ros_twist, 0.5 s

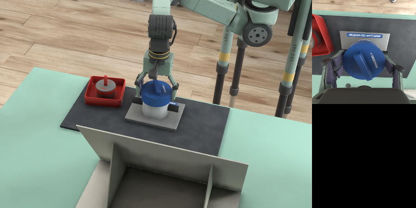R 727 -155 92, 0 0 -100, -24 97 0, 95. Camera 1892 395 1114, -70 -33 -64, -46 89 4

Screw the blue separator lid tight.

twist: {linear: {x: 0.002, y: 0.002, z: -0.001}, angular: {x: 0.00, y: -0.02, z: -2.06}}
gripper: {position: 0.085}
